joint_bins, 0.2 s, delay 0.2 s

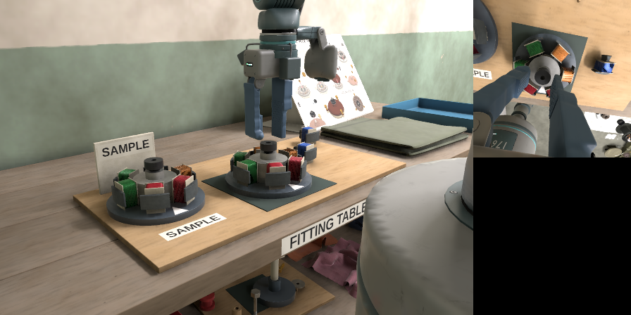R joints 19 35 112 0 33 166, 511 -166 109, 0 0 -100, -9 -100 0, 39. Torso joints 250. Camera -17 343 292, 75 -59 -31, -62 -78 -1

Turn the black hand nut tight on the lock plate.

128 118 130 128 136 128 111 128
